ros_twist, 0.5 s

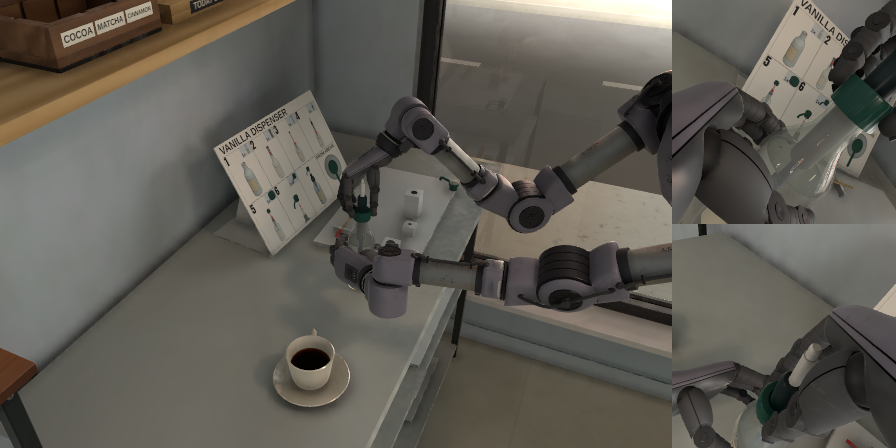R 650 -184 990, -3 32 -95, 100 -6 -5, 30, tips 10 23 128, 22 67 128, 5 69 129, -12 65 122, -32 65 110. L 648 -186 895, -28 -93 -26, -96 29 0, 56, tips 15 -11 124, 24 -81 126, 5 -83 125, -14 -84 121, -35 -78 109. Base. Camera 694 895 1694, 1 -82 -57, -100 -1 0

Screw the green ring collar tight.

right_twist: {linear: {x: -0.002, y: 0.001, z: 0.000}, angular: {x: 0.00, y: 0.01, z: -0.11}}
right_gripper: {position: 0.015}
right_thumb: {thumb_x: 0.000, thumb_y: 0.000, thumb_z: 0.000}
right_index: {index_x: 0.000, index_y: 0.000, index_z: 0.000}
right_middle: {middle_x: 0.000, middle_y: 0.000, middle_z: 0.000}
right_ring: {ring_x: 0.000, ring_y: 0.000, ring_z: 0.000}
right_little: {little_x: 0.000, little_y: 0.000, little_z: 0.000}
left_twist: {linear: {x: 0.000, y: 0.000, z: 0.000}, angular: {x: 0.00, y: 0.00, z: 0.00}}
left_gripper: {position: 0.041}
left_thumb: {thumb_x: 0.002, thumb_y: 0.001, thumb_z: 0.001}
left_index: {index_x: 0.000, index_y: 0.000, index_z: 0.000}
left_middle: {middle_x: 0.000, middle_y: 0.000, middle_z: 0.000}
left_ring: {ring_x: 0.000, ring_y: 0.000, ring_z: 0.000}
left_little: {little_x: 0.000, little_y: 0.000, little_z: 0.000}
cmd_vel: {linear: {x: 0.000, y: 0.000}, angular: {z: 0.000}}
